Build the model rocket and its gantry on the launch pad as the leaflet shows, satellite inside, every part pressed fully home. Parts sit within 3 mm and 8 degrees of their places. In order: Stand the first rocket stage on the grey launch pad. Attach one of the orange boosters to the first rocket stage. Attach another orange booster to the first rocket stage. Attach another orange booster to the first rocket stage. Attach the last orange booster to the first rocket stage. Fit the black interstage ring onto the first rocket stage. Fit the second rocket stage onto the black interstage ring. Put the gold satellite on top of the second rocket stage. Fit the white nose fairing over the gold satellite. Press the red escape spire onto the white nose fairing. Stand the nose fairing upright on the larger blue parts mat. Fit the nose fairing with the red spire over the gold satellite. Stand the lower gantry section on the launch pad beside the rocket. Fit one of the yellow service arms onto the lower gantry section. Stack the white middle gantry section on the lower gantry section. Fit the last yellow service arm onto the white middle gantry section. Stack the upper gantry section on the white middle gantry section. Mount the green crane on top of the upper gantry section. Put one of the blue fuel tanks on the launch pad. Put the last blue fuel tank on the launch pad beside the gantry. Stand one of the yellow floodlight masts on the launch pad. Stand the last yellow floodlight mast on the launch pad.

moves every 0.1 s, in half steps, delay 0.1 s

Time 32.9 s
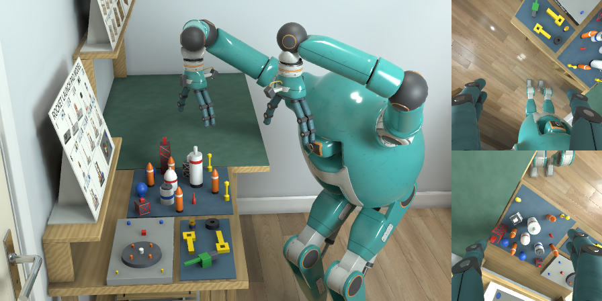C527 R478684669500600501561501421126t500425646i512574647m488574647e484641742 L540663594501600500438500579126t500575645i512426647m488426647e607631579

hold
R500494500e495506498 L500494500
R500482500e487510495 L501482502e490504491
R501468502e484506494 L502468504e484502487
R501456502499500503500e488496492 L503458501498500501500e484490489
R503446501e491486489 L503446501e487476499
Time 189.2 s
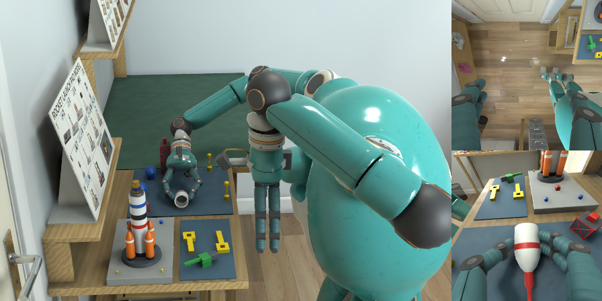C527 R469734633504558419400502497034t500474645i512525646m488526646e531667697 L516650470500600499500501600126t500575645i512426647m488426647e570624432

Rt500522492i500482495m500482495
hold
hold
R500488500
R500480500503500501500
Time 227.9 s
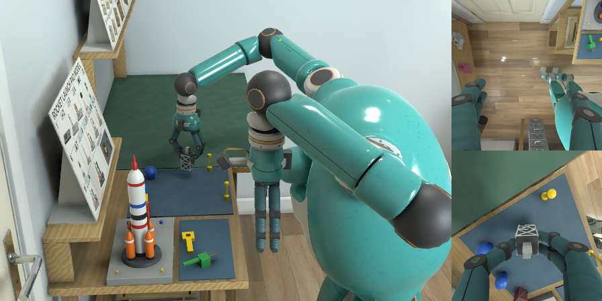C527 R471717671500600499592500460026t500479645i512522646m488522646e537638701 L516650470500600499500501600126t500575645i512426647m488426647e570624432

R465444389500480500500t500521491m500483494
R462452381498480501500t500522491i500483494m500482494
R463454383497480499500i500482494e424498450
R464454382499478498500e422494440
R463454383500478500500e423494433
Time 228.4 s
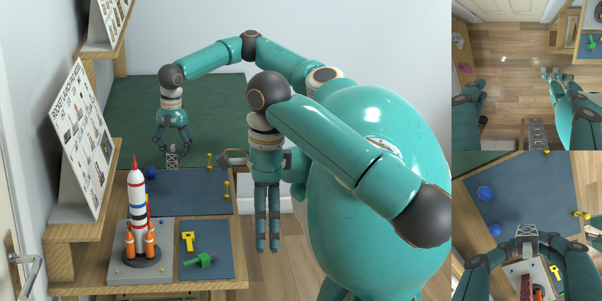C527 R462702641500600499597499477026t500479645i512522646m488522646e521637691 L516650470500600499500501600126t500575645i512426647m488426647e570624432

R463456383498480501500i500483494e427492427
R464458382498480501500e430490419
R462454381498478501500
R463454383498480501500
R463468383500482500500
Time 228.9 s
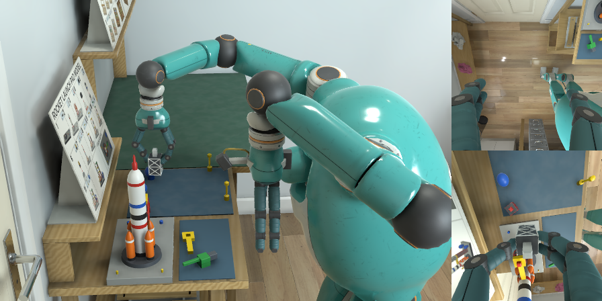C527 R452690609501600498600499497026t500479645i512522646m488522646e501634670 L516650470500600499500501600126t500575645i512426647m488426647e570624432

R465480389500484500500
R474506420e471502423
R485530456e485508461
R495526483
R498512496
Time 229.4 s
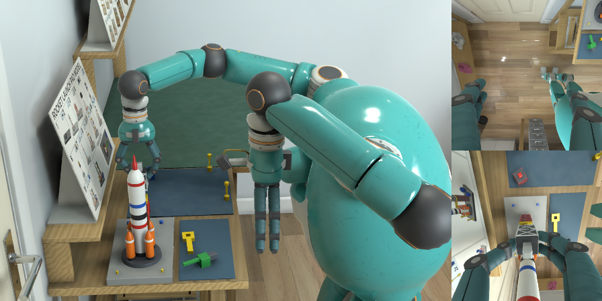C527 R446691588501600498600499506026t500479645i512522646m488522646e491634648 L515650470500600499501501600126t500575645i512426647m488426647e570624432

hold
hold
R498504501498498501500
R498508501496498500500
R499512503
